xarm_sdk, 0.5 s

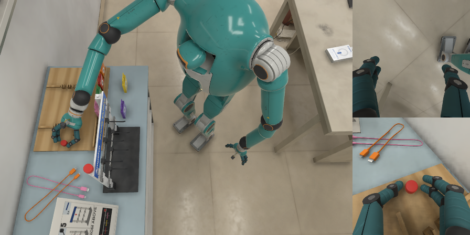R 746 -183 809, 76 19 -62, 39 -90 21, 38, tips 0 -25 146, 12 31 146, -12 27 147. L 31 364 352, 0 0 -100, 2 -100 0, 126, tips 0 75 145, 12 -74 147, -12 -74 147. Base. Camera 627 401 1916, -28 -28 -92, -74 67 3
right.set_servo_cartesian([745.9, -183.3, 809.2, 161.2, -49.3, 38.0])
right.set_gripper_position(254)
right.move_thumb(0.0, -25.4, 145.6)
right.move_index(11.5, 31.4, 146.2)
right.move_middle(-11.5, 27.2, 147.4)
left.set_servo_cartesian([30.7, 364.4, 351.5, 179.9, -0.3, 1.4])
left.set_gripper_position(850)
left.move_thumb(0.0, 75.1, 145.5)
left.move_index(11.5, -74.0, 146.6)
left.move_middle(-11.5, -74.0, 146.6)
base.move(0.0, 0.0, 0.0)

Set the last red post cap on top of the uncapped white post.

right.set_servo_cartesian([745.9, -183.2, 809.4, 161.2, -49.3, 38.0])
right.set_gripper_position(176)
right.move_thumb(0.0, -17.4, 145.6)
right.move_index(11.5, 31.1, 146.1)
right.move_middle(-11.5, 20.3, 147.8)
left.set_servo_cartesian([30.4, 364.2, 351.4, 179.9, -0.3, 1.4])
base.move(-0.1, -0.2, 0.0)
